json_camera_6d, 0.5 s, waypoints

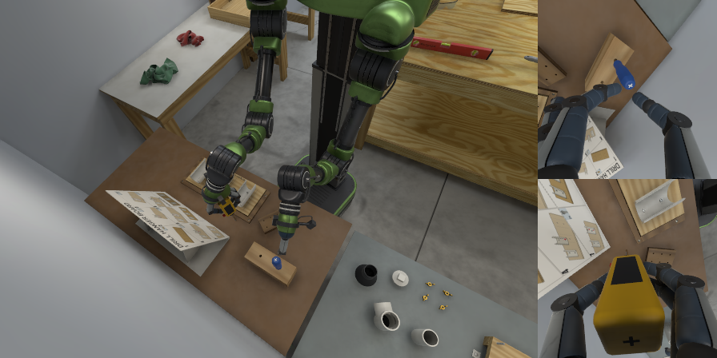R -150 98 913, 14 49 86, 81 -56 19, 35, tips 0 -25 144, 12 27 146, -12 27 146. L 37 214 812, -13 77 62, -6 62 -78, 52, tips 0 16 146, 12 -16 147, -12 -90 139. Base. Camera 1907, -11 -50 -86
{"right": {"position": [-0.150, 0.098, 0.913], "rotation": [-0.574, -0.669, 0.472, 0.806, -0.562, 0.186], "gripper": 0.035, "thumb": [0.000, -0.025, 0.144], "index": [0.012, 0.027, 0.146], "middle": [-0.012, 0.027, 0.146]}, "left": {"position": [0.037, 0.214, 0.812], "rotation": [0.990, 0.139, 0.039, -0.057, 0.623, -0.780], "gripper": 0.052, "thumb": [0.000, 0.016, 0.146], "index": [0.012, -0.016, 0.147], "middle": [-0.012, -0.090, 0.139]}, "base": [0.000, 0.000, 0.000]}

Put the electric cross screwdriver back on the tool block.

{"right": {"position": [-0.153, 0.095, 0.914], "rotation": [-0.574, -0.667, 0.475, 0.806, -0.562, 0.185], "gripper": 0.020, "thumb": [0.000, 0.006, 0.131], "index": [0.012, -0.003, 0.134], "middle": [-0.012, -0.001, 0.136]}, "left": {"position": [0.034, 0.210, 0.813], "rotation": [0.990, 0.137, 0.035, -0.058, 0.620, -0.782], "gripper": 0.051, "thumb": [0.000, 0.015, 0.146], "index": [0.012, -0.016, 0.147], "middle": [-0.012, -0.090, 0.139]}, "base": [-0.001, 0.036, 0.087]}
